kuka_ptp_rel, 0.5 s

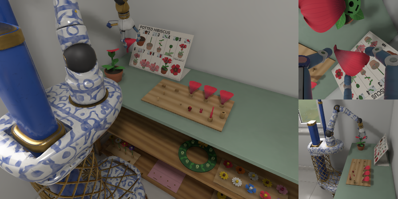R joints -64 28 -58 112 37 43 -26, 513 137 264, 25 6 -97, 94 21 25, 80, tips 0 -47 146, 43 23 147, -43 23 147. Torso joints 582. Camera -336 -548 669, 67 43 -61, 54 -84 0

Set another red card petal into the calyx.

PTP_REL {A1 -9.59, A2 3.03, A3 0.04, A4 -6.34, A5 -1.25, A6 4.11, A7 10.31}
GRIP(65.8)
